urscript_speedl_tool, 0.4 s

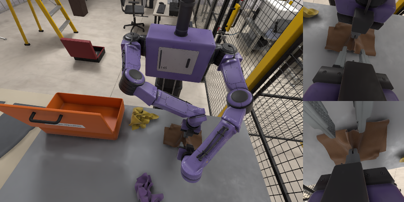R 236 747 349, 0 100 0, -97 0 25, 2. L 216 719 270, 18 70 69, 97 0 -25, 41. Base. Camera 1657, 4 78 62, 100 -4 0

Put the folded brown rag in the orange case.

speedl(in_tool([0.000, 0.000, 0.017, 0.03, 0.00, 0.00]), a=5) # right
rq_move(243) # right
speedl(in_tool([-0.010, 0.001, 0.018, 0.00, 0.00, 0.00]), a=5) # left
rq_move(144) # left
set_base([0.000, 0.000, 0.000])
